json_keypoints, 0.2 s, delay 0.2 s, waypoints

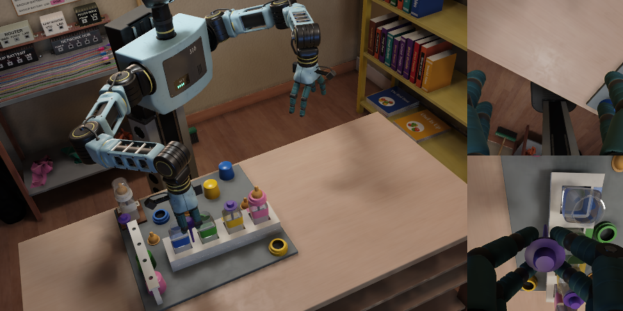R 505 -462 189, 0 -1 -100, -86 51 -1, 10, tips 19 -14 130, 19 12 130, -19 14 130, -19 -13 130. L 539 91 254, 0 0 -100, 0 -100 0, 112, tips 19 66 131, 19 -66 131, -19 -66 131, -19 66 131. Base. Camera 1183 -988 1107, -52 56 -64, 79 60 -11
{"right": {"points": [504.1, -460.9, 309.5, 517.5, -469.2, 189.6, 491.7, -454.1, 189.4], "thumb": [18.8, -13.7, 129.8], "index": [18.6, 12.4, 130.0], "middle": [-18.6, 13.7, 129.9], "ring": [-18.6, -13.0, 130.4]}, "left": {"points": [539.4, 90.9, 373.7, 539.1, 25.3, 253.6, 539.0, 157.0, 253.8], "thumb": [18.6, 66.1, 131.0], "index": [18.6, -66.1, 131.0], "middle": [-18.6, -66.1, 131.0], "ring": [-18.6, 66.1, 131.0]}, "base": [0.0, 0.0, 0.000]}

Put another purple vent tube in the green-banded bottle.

{"right": {"points": [486.7, -392.6, 352.3, 495.2, -397.7, 232.3, 477.9, -387.7, 232.4], "thumb": [18.5, -8.7, 128.0], "index": [18.6, 2.9, 126.1], "middle": [-18.6, 4.7, 126.4], "ring": [-18.6, -1.9, 126.2]}, "left": {"points": [538.8, 91.3, 373.7, 538.8, 25.5, 253.7, 538.7, 157.2, 253.8]}, "base": [-0.4, 0.4, 0.000]}
